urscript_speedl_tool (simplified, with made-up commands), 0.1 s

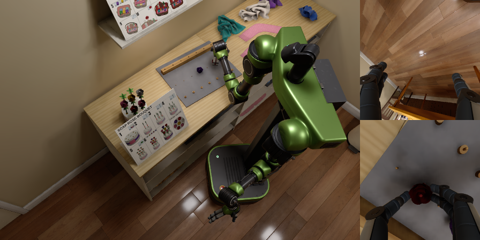R 270 1501 1284, 0 100 0, -10 0 -100, 37, tips 0 -27 145, 12 27 146, -12 27 147. L 250 1562 190, -30 88 -37, 94 33 2, 126, tips 0 75 145, 12 -74 147, -12 -74 147. Base. Camera 2367, 1 88 47, 100 -1 0

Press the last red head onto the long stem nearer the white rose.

right: speedl(in_tool([0.000, -0.001, -0.060, 0.00, 0.00, 0.00]), a=5)
right: rq_move(210)
right: set_thumb([0.000, 0.000, 0.000])
right: set_index([0.000, 0.000, 0.000])
right: set_middle([0.000, 0.000, 0.000])
left: speedl(in_tool([0.000, 0.000, 0.000, 0.00, 0.00, 0.00]), a=5)
left: rq_move(0)
left: set_thumb([0.000, 0.000, 0.000])
left: set_index([0.000, 0.000, 0.000])
left: set_middle([0.000, 0.000, 0.000])
set_base([0.000, 0.000, 0.00])
